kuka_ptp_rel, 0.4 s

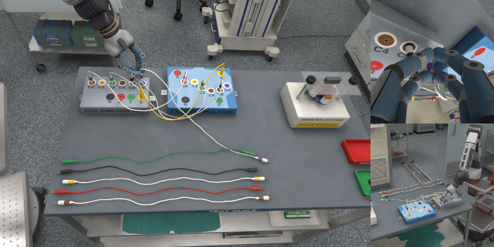R joints -21 28 117 -57 33 51, 828 89 90, 39 -33 -86, 89 36 26, 0, tips 18 -3 148, 18 8 148, -18 9 147, -18 -8 147. Torso joints 417. Base. Camera 705 -570 767, 25 49 -84, 93 -35 8

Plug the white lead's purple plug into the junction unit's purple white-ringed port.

PTP_REL {A1 0.03, A2 0.51, A3 0.10, A4 -0.79, A5 -0.34, A6 0.91}
SET_middle({middle_x 0.0, middle_y -1.8, middle_z -0.9})
SET_ring({ring_x 0.0, ring_y 1.1, ring_z -0.9})
